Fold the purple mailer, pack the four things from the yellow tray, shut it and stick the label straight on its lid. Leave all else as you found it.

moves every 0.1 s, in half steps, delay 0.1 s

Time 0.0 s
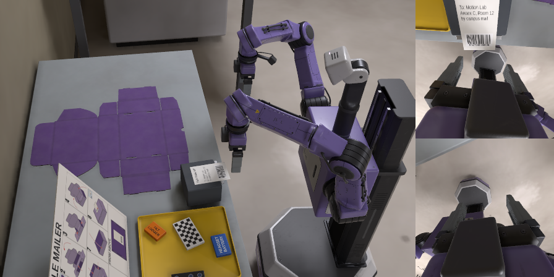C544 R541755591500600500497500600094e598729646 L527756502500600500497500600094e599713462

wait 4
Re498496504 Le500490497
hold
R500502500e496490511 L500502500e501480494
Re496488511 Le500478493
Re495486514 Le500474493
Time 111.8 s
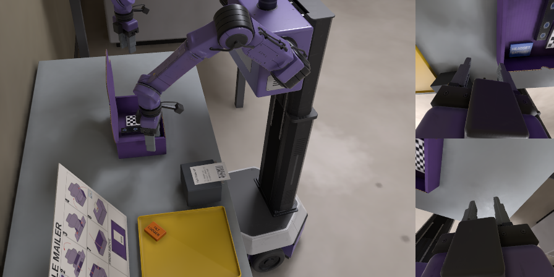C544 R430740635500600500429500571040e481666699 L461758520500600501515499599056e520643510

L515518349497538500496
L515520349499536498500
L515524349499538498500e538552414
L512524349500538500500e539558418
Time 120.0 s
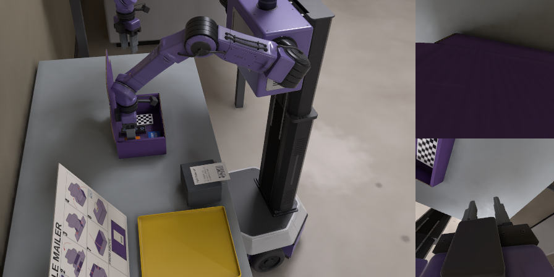C544 R433738631500600497419502559040e481666699 L440773547500600500485500599046e500664531

R529472446490452503500 L500402497508518511500
R529472446490452503500 L503426490512530516500
R530472443488452501500 L505444484516536521497
R531470444487450502500 L512460476518540521500
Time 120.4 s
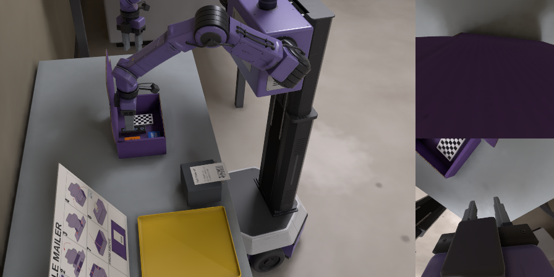C544 R437734622500600491407503536040e480665698 L440758547494600505495495600046e506653526

R529472448488454501500e491504492 L515470474518538521500
R522480463491466502500 L513482478513528518500
hold
R506496491 L502496496504508505500
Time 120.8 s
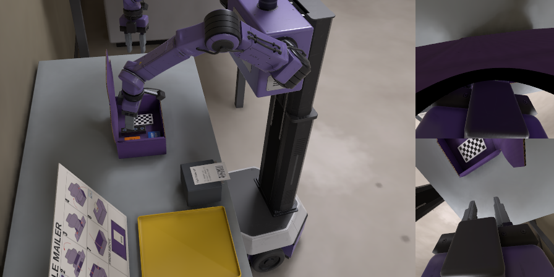C544 R441730615502599486401504514040e479665697 L442753543485598515515487598043e513649514

hold
R500500500
hold
L502500499
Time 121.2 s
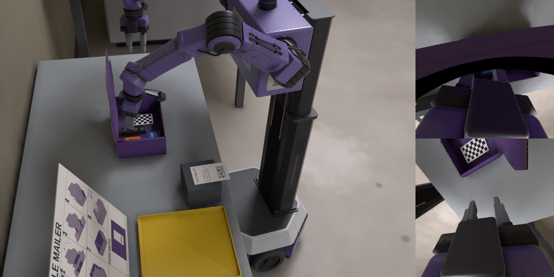C544 R442729614502599485401504512040e479665697 L442753543484597516517486598043e514649512

hold
hold
hold
Le499496508
Le498490524
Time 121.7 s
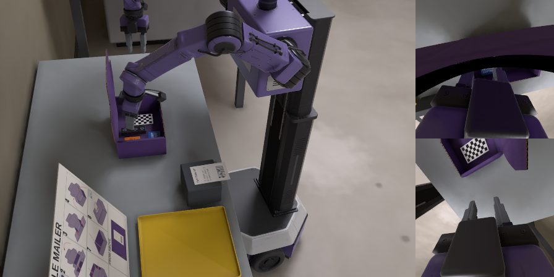C544 R442729614502599485401504512040e479665697 L442753543484597516517486598043e514649512

Le496484538
Le498482547
hold
hold
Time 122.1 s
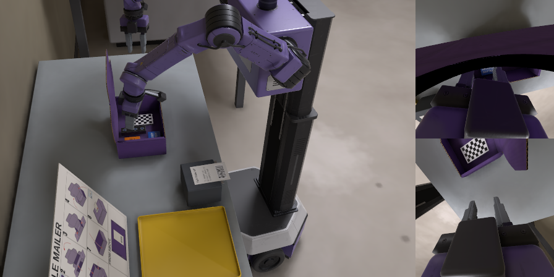C544 R442729614502599485401504512040e479665697 L442753543484597517517486598043e513647516

hold
hold
hold
hold
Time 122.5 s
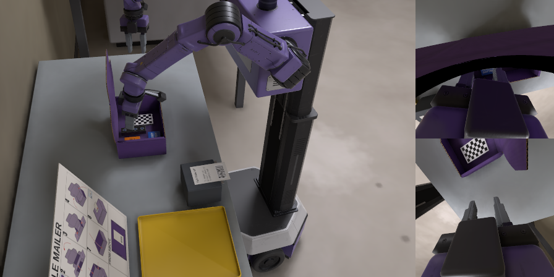C544 R442729614502599485401504512040e479665697 L442753542484597517517486598043e513646518

R502498499500496500500 L502500499500502500500
R508490484496484501500 L507496490505512506500
R518482467494470502500 L513490478511524514500
R525476454490460503500 L517484470516534521500
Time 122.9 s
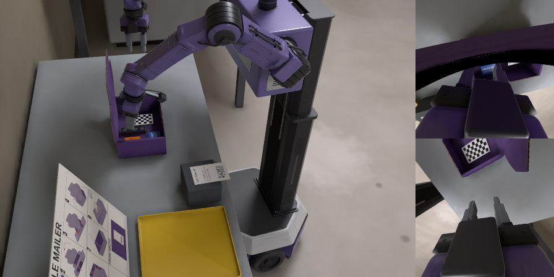C544 R442729613502599484400504508040e479665696 L442753542484597518521486597043e514646518

R529474448490458503500 L521480464518538524500
R524480462492468503500 L521480464518540524500
R512488479496480501500 L521478464518542524500
L520476467518542524500
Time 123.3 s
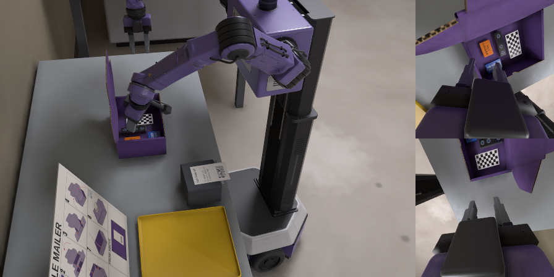C544 R446725606504598480401502487040e478664694 L445750537477592531542481589043e521647502

L520476467518542524497
L522476466520540523500
R502500499 L524474465521540524500
L524474465521540524500
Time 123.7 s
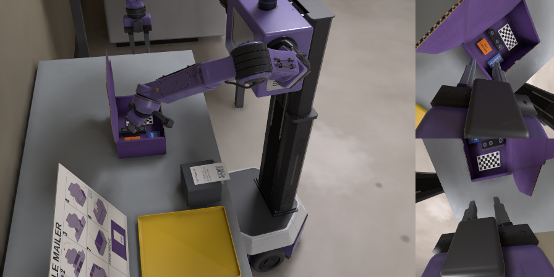C544 R446725606505598480401502485040e477664694 L448746531474585545563479575040e530654486

L524474465519542526500
L524474465518542524500
L524474465518542524500
L524474465518540524500
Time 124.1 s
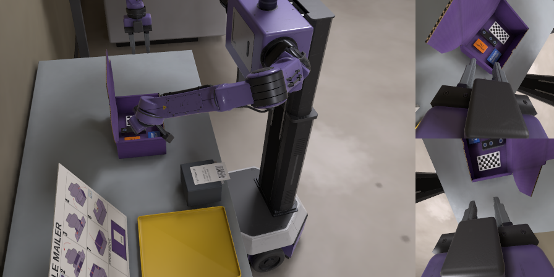C544 R446725606505598480401502485040e477664694 L452742526475576560580482557040e539665475

L525476464519540526500
L527474462519540526500
L527474462520540523500
L525476466518538521500
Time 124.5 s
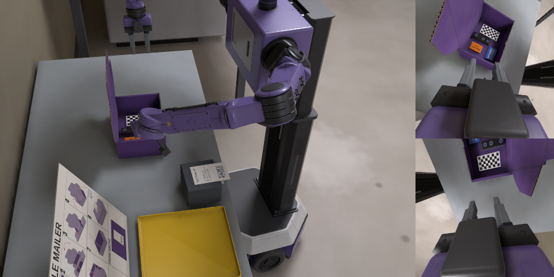C544 R446725606505598480401502485040e477664694 L456738520480567572593489536040e545673469

L523480470514534519500
L518484477512526516500
L512488483508520511500
hold
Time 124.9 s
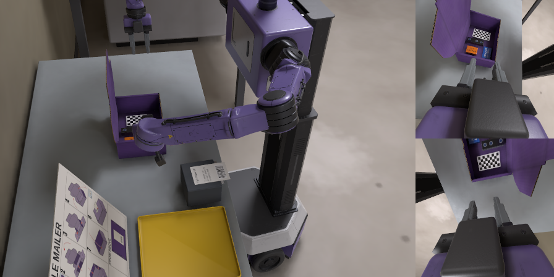C544 R446725606505598480401502485040e477664694 L459735516487559580598497519040e547678468

hold
hold
hold
hold
R464500495 L464500495
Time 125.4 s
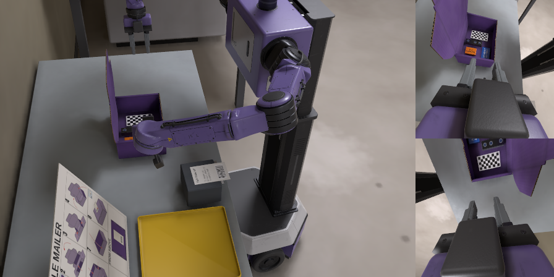C544 R446725606505598480401502485040e477664694 L460735515489558581599498515040e547678468

R428500487e472506463 L428500487502500499500
R396500481500502497500 L394500482
R380502477 L380502480500500497500
R380504477 L380502483
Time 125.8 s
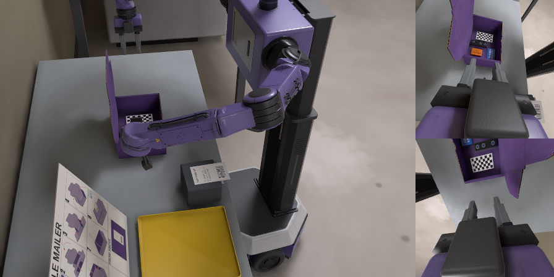C544 R436725604506598480401503485040e474665689 L450734513490557581599497515040e538678471

R393508477500500500500 L392504489
R423524480 L419514508
R451542482e474528462 L444524529
R475558484 L465534546
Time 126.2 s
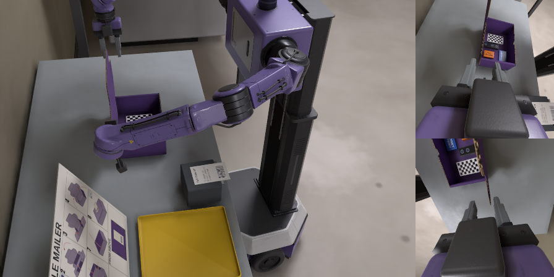C544 R420727601507598480401504485040e468666678 L434736511490557581599496514040e520683481

R492564486 L480538553
R500550490 L491530542
L496516525500500500500
hold
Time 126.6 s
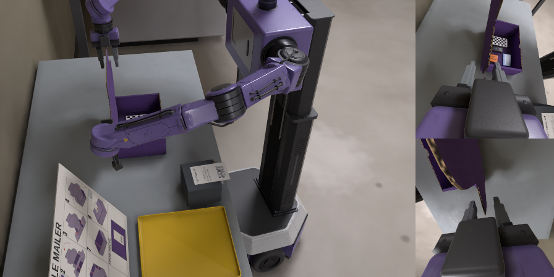C544 R418736599507598480401504485040e466670675 L430741519490558581599497515040e516685485

hold
L500500500
R500500500500500500460 L500500500500500500460
hold
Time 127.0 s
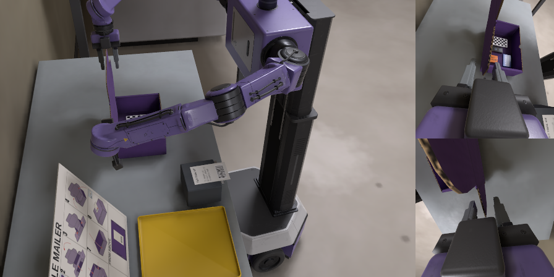C544 R418737598506598480401503485040e465671675 L430741519490557581599497515040e515685485

R500500500
hold
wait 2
R506500501500516500500 L506500501500484500500
R513500500502532499500 L512500503500468500500
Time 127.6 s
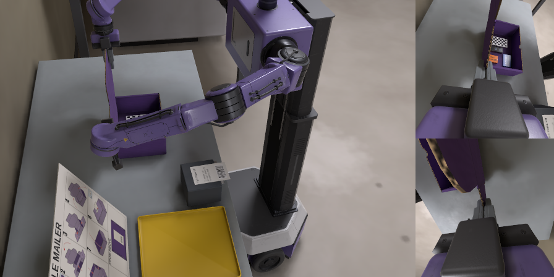C544 R418737598506598480401503485006e465671675 L430741519490557581599497514006e515685485

R518500501502544499500 L518500504499456498500
R522500499502550499500 L522500506499450498500
R520500497503552500500e513480510 L522500509497450500500
R519500496503552500500 L520500510498448501500
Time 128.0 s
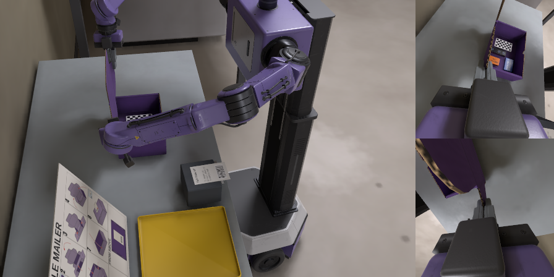C544 R421737598503598480400504504006e467668677 L432741520475558577594496534006e525680478

R518500494501552502500 L518500511498448501500
R518498491500552500500 L518500514500448500500
R518498491500552500500 L516500515500450500500
R519498488502552499500 L515500516499450498500
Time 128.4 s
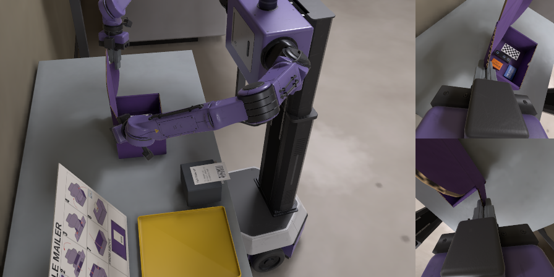C544 R424737598496598481405503532006e469664678 L435741521454559566581497559006e536674473

R518498487502552499500 L513500518497450500500
R518498487500552500500e508470481 L513500520497448500500
R516498485500552500500e507472480 L511500522497448500500
R515498484500550500500 L510500520497448500500
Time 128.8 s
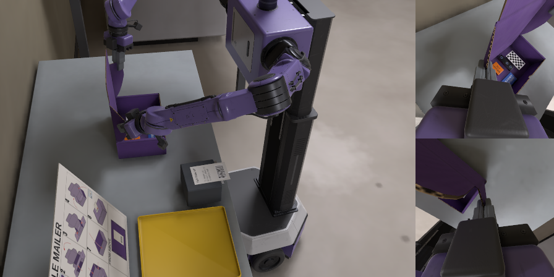C544 R426736597492598484418503557006e471659676 L437741523438559551562497579006e541667473

R514498482501550502500 L507500520497448500500
R514498482501550502500 L506500518497448500500
R513498480501552502500 L506500518497448500500
R513500480501552502500 L506500518497448500500
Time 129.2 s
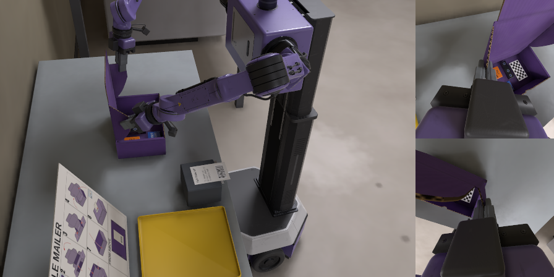C544 R429736595487598488437502578006e472654672 L439741527426559531537498593006e539656479

R513500480500552503500e513470458 L504502519497448502500
R514500479499550506500e515470456 L506502521498448504500
R514502479499550506500e516470455 L506504521496448505500
R514502479498550507500e520468450 L506504521498448507500
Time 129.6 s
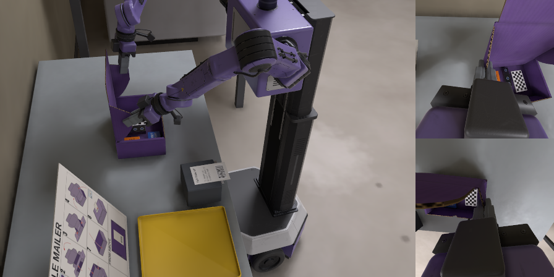C544 R431736592483598492462501592006e474649665 L440741529420559509510499599006e531647491

R513502478498552507500e520468447 L504504522498448507500
R514504479497550510500e525468446 L504506522499450508500
R520508487496536521500e534460452 L512512519497464520500
R530516493494520532500e551450454 L520518513496478531500
